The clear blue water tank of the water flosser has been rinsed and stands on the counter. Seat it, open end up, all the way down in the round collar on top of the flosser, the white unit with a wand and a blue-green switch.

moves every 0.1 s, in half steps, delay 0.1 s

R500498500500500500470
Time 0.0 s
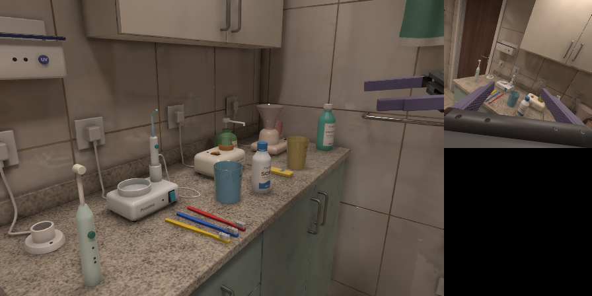C517 R581521413404509525523481596128

R493494509500502500500
R482490525497506499500
R470484543495510498500
R459482556492514497500
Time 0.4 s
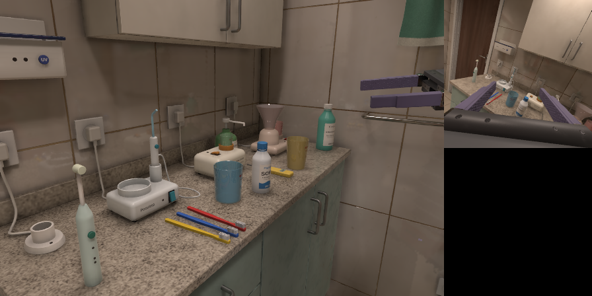C517 R578520416404510527525482595114

R445482564491518493500
R434484571488524492500
R427488569486530493500
R421496561484532492500
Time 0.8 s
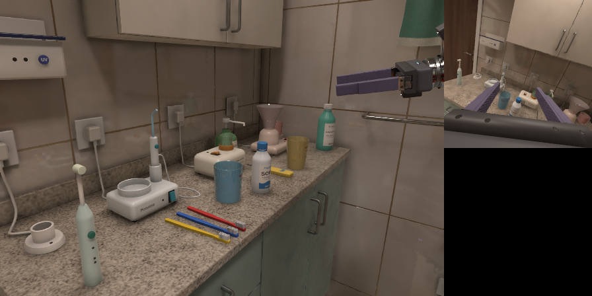C517 R566516430409517538537488592098

R421506548484532492500
R421516535485532491500
R424526521485532489500
R428534509483532490500
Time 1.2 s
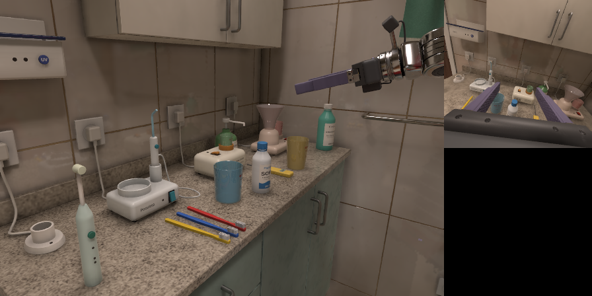C517 R548519440421528554555495583098

R431542501481530491500
R432550494479528491500
R437554489477526492500
R446554486480522493500
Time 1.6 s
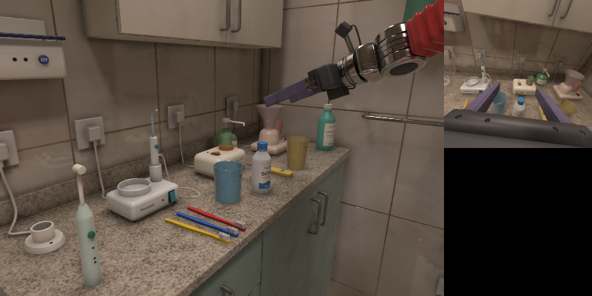C517 R533528440436541565572502570098

R453552487482520492500
R452558488485524491500
R445568488487528490500
R442578490489530489500
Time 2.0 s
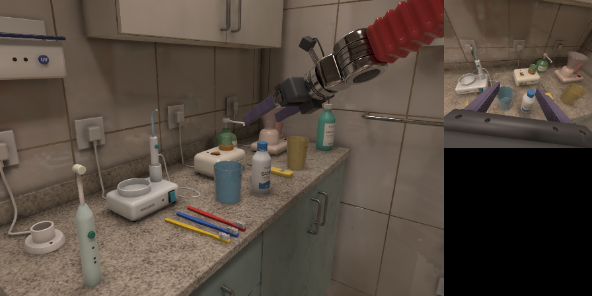C517 R522541437451553569583505556098

R444580495495532487500
R450576499495528489500
R457570501495522493500
R467558503494514496500
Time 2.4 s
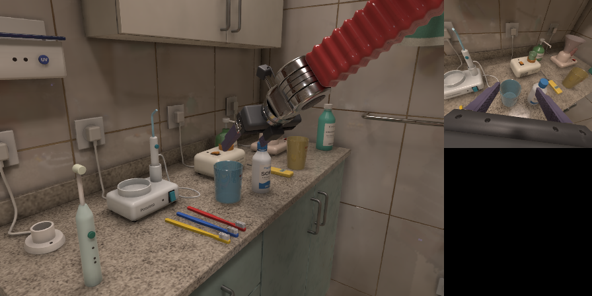C517 R511558436470560574593501537098

R472546505495508498500
R482526503497504499500
hold
hold
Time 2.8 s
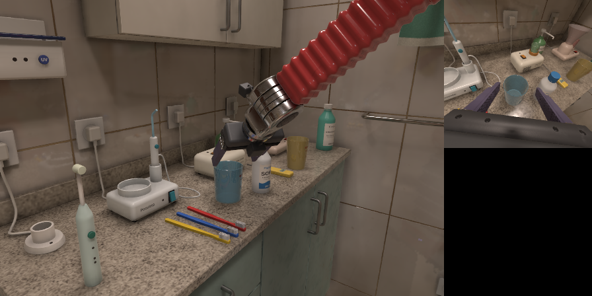C517 R506567437476563574595500531098

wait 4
R500496500
hold
R500496500
hold
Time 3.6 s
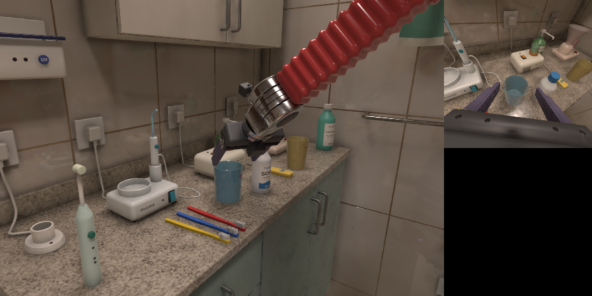C517 R506566437476563574595500531098

hold
R496512510
R490530522
R487548531
R486554534
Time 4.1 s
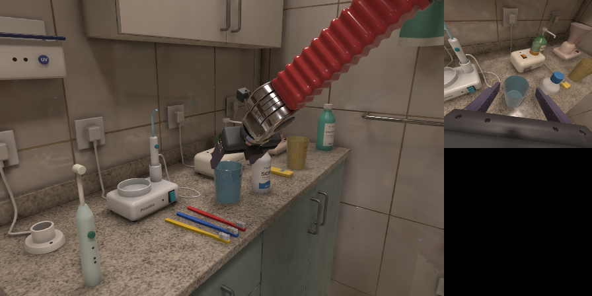C517 R504571440476563574595500531098

R486554534
R487550531500502500460
R491540525500502500460
R493528520501500502460
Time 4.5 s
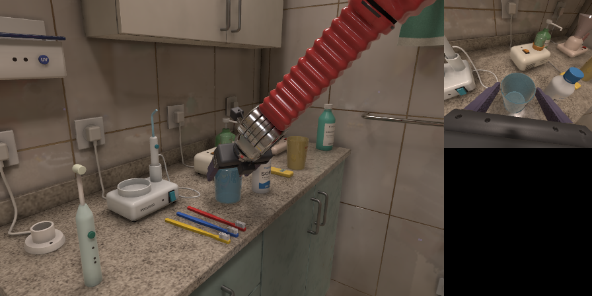C517 R502583447477563574595500530098

R498514510
R499504503500500500460
R500498500500500500460
R500498500500500500490
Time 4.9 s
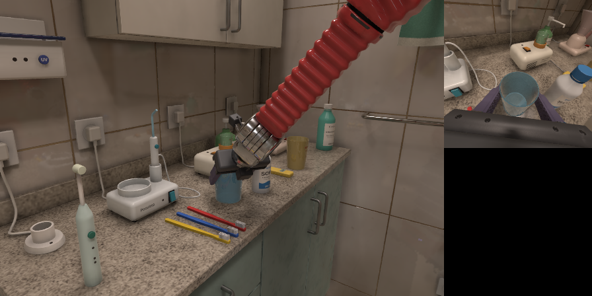C517 R501586449477563574595500530076

R502498499500500500490
R500498500500500500490
hold
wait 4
R499480498
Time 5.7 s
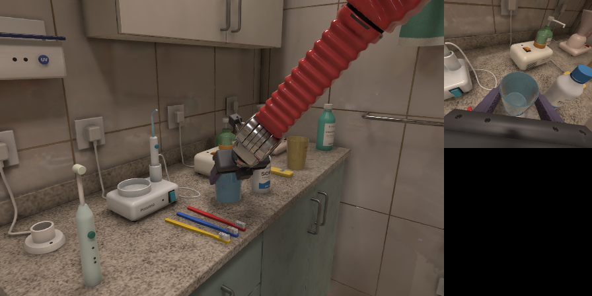C517 R501586449476563574595500530076

R498458496
R492438490500502500500
R485432485499504498500
R469428472499508498500
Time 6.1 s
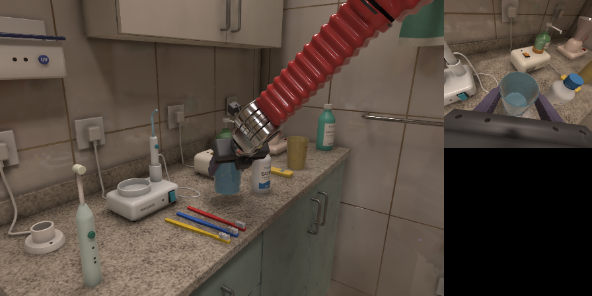C517 R500577448477563574596500529076

R454432458500512500500
R443444446500514500500
R437456442500514500500
R437470444500512500500
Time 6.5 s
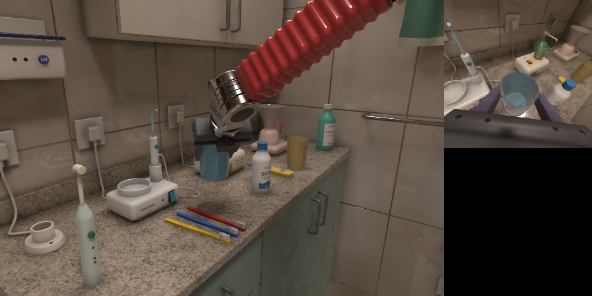C517 R490564438484563576598500521076

R444478450500510500500
R455482460500508500500
R466486471
R480492484
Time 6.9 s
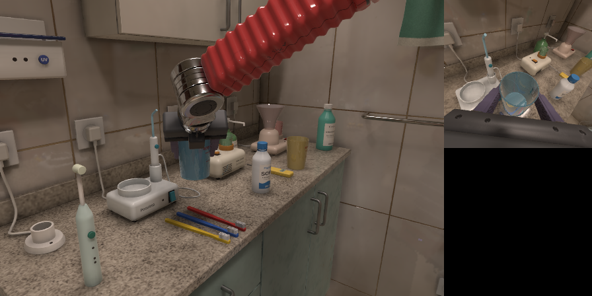C517 R479560429489563577599500514076

R493496494
hold
hold
R477498503
R455500506
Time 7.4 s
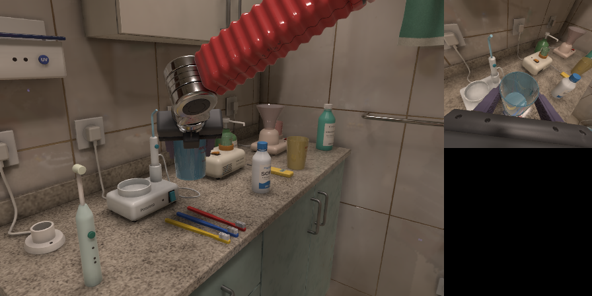C517 R477559427489563577599500514076

R435502510
R424500510501500502500
R411500511
R405500511
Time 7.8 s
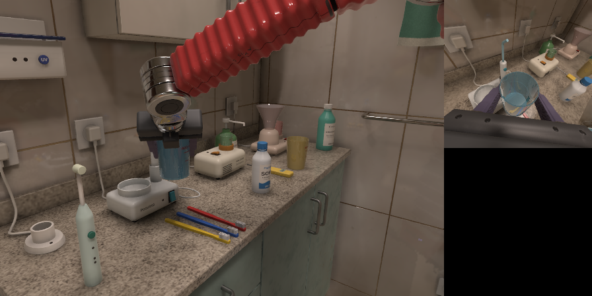C517 R465560429490563577599500514076

R410500514
R420502512
R436510507
R453518507
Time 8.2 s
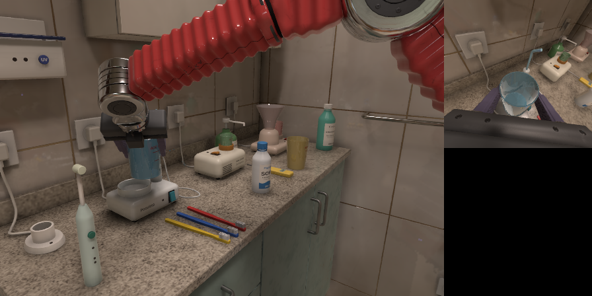C517 R447561431490563577599500513076

R471520503
R487522501501500502500
R497518499
R500512500
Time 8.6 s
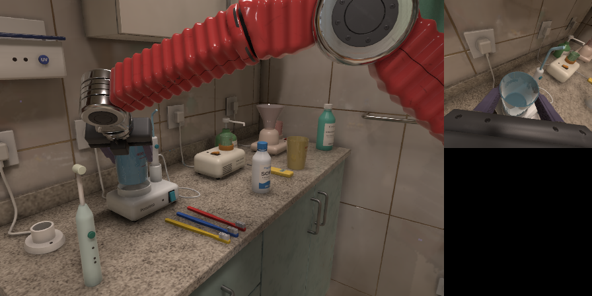C517 R440565432489563577599501514076

R500506500500498500500
R500506500500496500500
R500506500500492500500
R499504498500488500500
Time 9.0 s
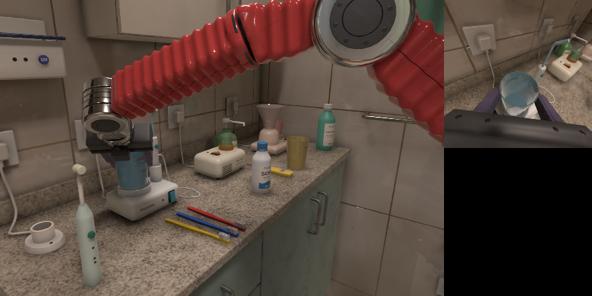C517 R440568432488563577599501515076

R497504499500486500500
R497504499500486500500
R497506499498486501500
R496508500498486501500
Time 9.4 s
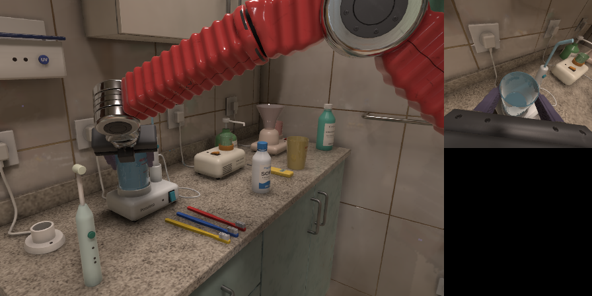C517 R440568432481562576597500524076

R496512500498486501500
R496514500497488499500
R497518499497492499500
R497522499
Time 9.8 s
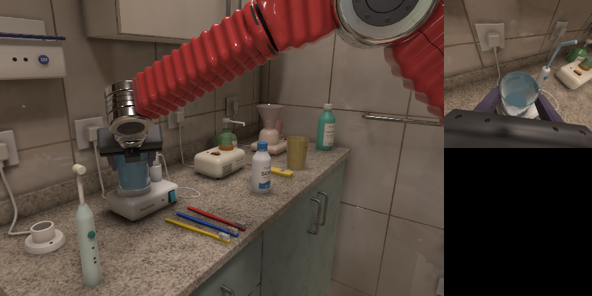C517 R440568432474562574595500532076

R496524502
R497526503
hold
hold
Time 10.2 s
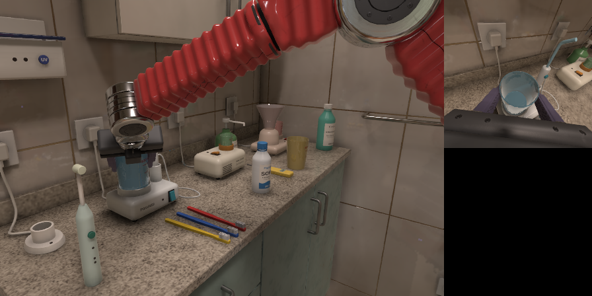C517 R439569431474562574594500533076

hold
R499510507
R498496505
R500484504
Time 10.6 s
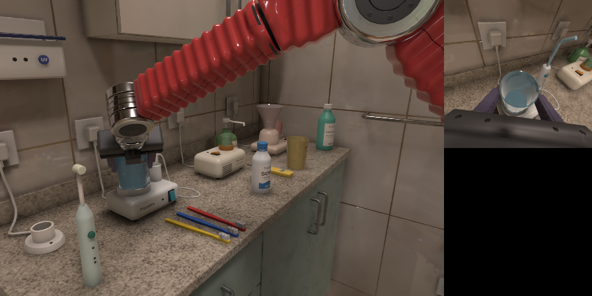C517 R440569431474562574594500534076

R499476503
R500480500
hold
hold
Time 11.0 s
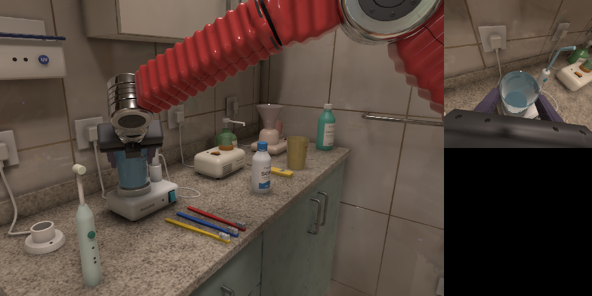C517 R439566431473563573594501534076

hold
R501500497496500500500
R502504495490500498500
R500506496
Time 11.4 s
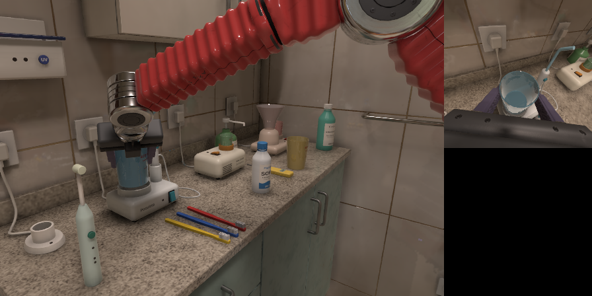C517 R440566431474564572594501534076

R498506496496500500500
R499506498
R502504499500502500500
R503504501500508500500
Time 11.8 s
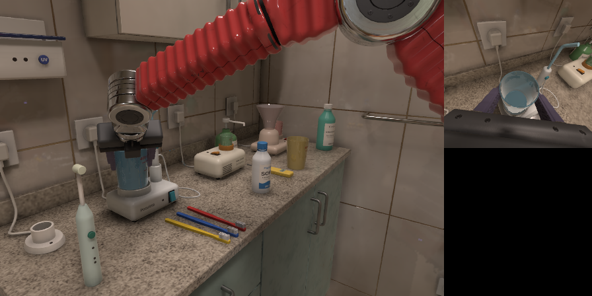C517 R439568431474567570594501534076

R502504499500512500500
R502504499500514500500
R501504497500514500500
R501506497500514500500
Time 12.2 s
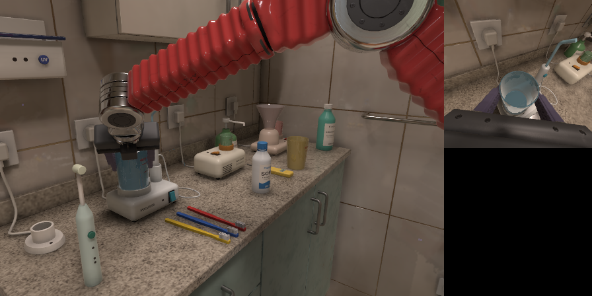C517 R440569431480567572597501526076

R501508497500514500500
R501510497500514500500
R499514498500512500500
R499516498
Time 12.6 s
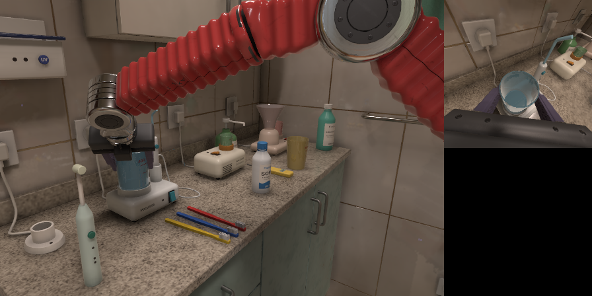C517 R440570431488566574599501516076

R499508498
R499506498499500503500
R497506499
hold
